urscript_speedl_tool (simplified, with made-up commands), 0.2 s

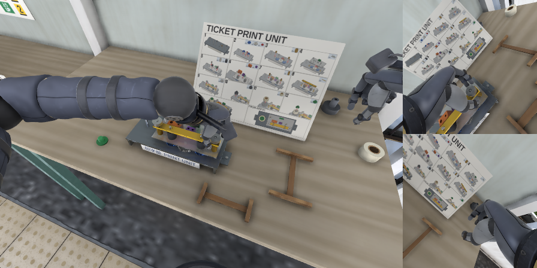R 358 322 331, 0 100 0, 18 0 98, 19, tips 15 23 125, 15 71 126, 6 43 74, -10 41 66, -21 39 60. L 34 411 324, 0 100 0, -65 0 -76, 39, tips 16 -18 125, 24 -73 125, 6 -73 125, -10 -40 66, -21 -39 59. Base. Head 0 50. Camera 1375, -1 77 64, 100 1 0

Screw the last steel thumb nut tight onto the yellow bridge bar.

right: speedl(in_tool([0.000, 0.000, 0.000, 0.00, 0.00, 0.00]), a=5)
right: rq_move(206)
right: set_thumb([0.000, 0.000, 0.000])
right: set_index([0.000, 0.000, 0.000])
right: set_middle([0.000, 0.000, 0.000])
right: set_ring([0.000, 0.000, 0.000])
right: set_little([0.000, 0.000, 0.000])
left: speedl(in_tool([0.000, 0.000, 0.000, 0.00, 0.01, -1.25]), a=5)
left: rq_move(155)
left: set_thumb([0.000, 0.000, 0.000])
left: set_index([0.000, 0.000, 0.000])
left: set_middle([0.000, 0.000, 0.000])
left: set_ring([0.000, 0.000, 0.000])
left: set_little([0.000, 0.000, 0.000])
set_base([0.002, 0.000, 0.00])
set_head([0.00, 0.00])
